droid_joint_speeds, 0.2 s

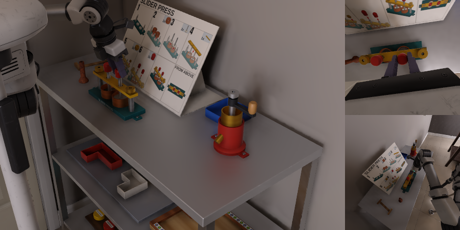R joints -70 100 66 136 81 90 -60, 607 -14 130, 30 -5 -95, -16 -99 1, 26. Torso joints 595. Base. Camera -301 -924 745, 68 52 -52, 61 -79 -1

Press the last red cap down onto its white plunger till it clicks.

[-0.01, -0.03, 0.06, 0.04, 0.06, -0.03, -0.02, 1.00, 0.000, 0.000, 0.000, 0.00]
